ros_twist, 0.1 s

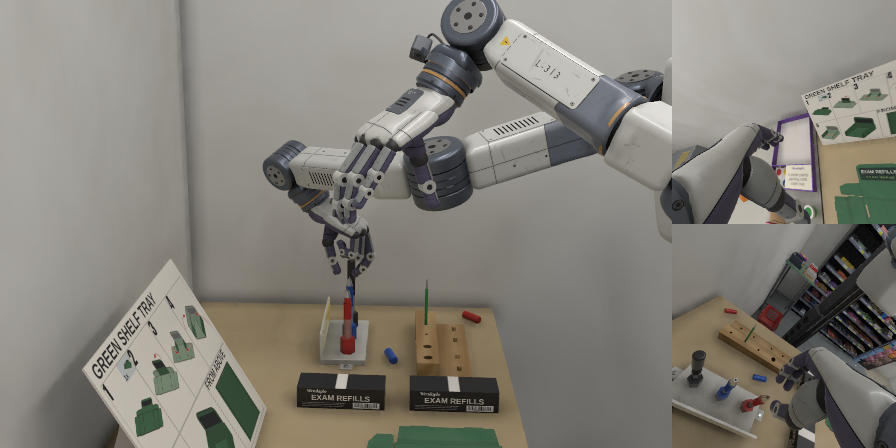R 432 -554 181, -1 0 -100, -86 51 0, 22, tips 15 28 124, 24 67 126, 6 63 125, -10 40 66, -21 39 60. L 625 -8 452, 0 0 -100, -100 0 0, 96, tips 15 12 123, 21 -106 124, 4 -106 125, -13 -107 122, -28 -104 102. Base. Camera 1090 915 718, -38 -88 -27, -92 40 0

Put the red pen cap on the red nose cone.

right_twist: {linear: {x: 0.000, y: 0.000, z: 0.000}, angular: {x: 0.00, y: 0.00, z: 0.00}}
right_gripper: {position: 0.053}
right_thumb: {thumb_x: 0.007, thumb_y: -0.127, thumb_z: -0.018}
right_index: {index_x: -0.022, index_y: 0.116, index_z: -0.023}
right_middle: {middle_x: 0.010, middle_y: -0.033, middle_z: -0.178}
right_ring: {ring_x: 0.000, ring_y: 0.000, ring_z: 0.000}
right_little: {little_x: 0.000, little_y: 0.000, little_z: 0.000}
left_twist: {linear: {x: 0.000, y: 0.000, z: 0.000}, angular: {x: 0.00, y: 0.00, z: 0.00}}
left_gripper: {position: 0.096}
left_thumb: {thumb_x: 0.000, thumb_y: 0.000, thumb_z: 0.000}
left_index: {index_x: 0.000, index_y: 0.000, index_z: 0.000}
left_middle: {middle_x: 0.000, middle_y: 0.000, middle_z: 0.000}
left_ring: {ring_x: 0.000, ring_y: 0.000, ring_z: 0.000}
left_little: {little_x: 0.000, little_y: 0.000, little_z: 0.000}
cmd_vel: {linear: {x: 0.000, y: 0.000}, angular: {z: 0.00}}
